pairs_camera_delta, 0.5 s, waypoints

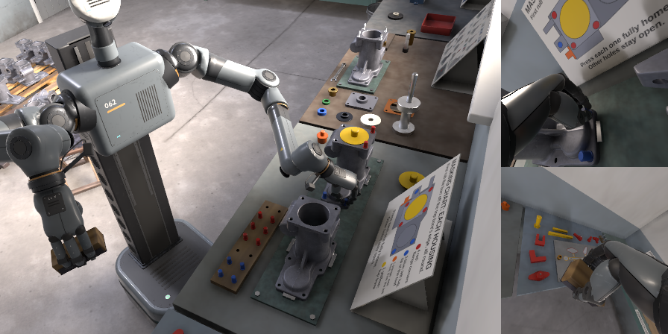R -333 159 841, 7 74 67, 41 59 -70, 42, tips 16 15 124, 26 73 125, 6 73 124, -15 73 121. L 303 106 1336, 17 68 71, -98 3 21, 1, tips 17 -37 123, 24 -54 124, 6 -56 124, -14 -42 57. Base. Camera 1040, -7 -74 -67

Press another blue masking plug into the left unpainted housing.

R: position x=+3 y=+1 z=-1 rotation rx=+0.1 ry=-0.2 rz=+0.2 grip=-15 thumb thumb_x=+4 thumb_y=+35 thumb_z=-9 index index_x=-2 index_y=-17 index_z=-4 middle middle_x=+0 middle_y=-11 middle_z=-4 ring ring_x=+1 ring_y=-5 ring_z=-1 | L: position x=+0 y=-5 z=-4 rotation rx=+0.2 ry=-0.5 rz=+0.5 grip=-1 thumb thumb_x=+3 thumb_y=-22 thumb_z=-9 index index_x=-1 index_y=+11 index_z=-5 middle middle_x=+0 middle_y=+12 middle_z=-6 ring ring_x=+0 ring_y=+1 ring_z=+0 | base forward=+0 left=+0 turn_left=-0.1
